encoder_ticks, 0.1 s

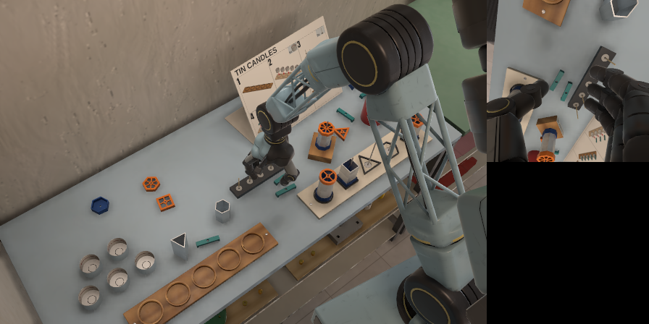R joints -11 33 -2 120 1 26 -23, 615 83 149, 2 -1 -100, 86 51 1, 61, tips 0 -42 176, 30 41 178, 0 42 178, -30 41 178. Torso joints 621. Base. Camera -69 531 1349, 52 -27 -81, -46 -89 0
1928,2423,2023,3412,2065,2345,1782,61,0,-42,176,30,41,178,0,42,178,-30,41,178,621,0,0,2048

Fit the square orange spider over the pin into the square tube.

1905,2461,2059,3357,2025,2362,1728,61,0,-43,176,30,41,178,0,42,178,-30,41,178,620,0,0,2048
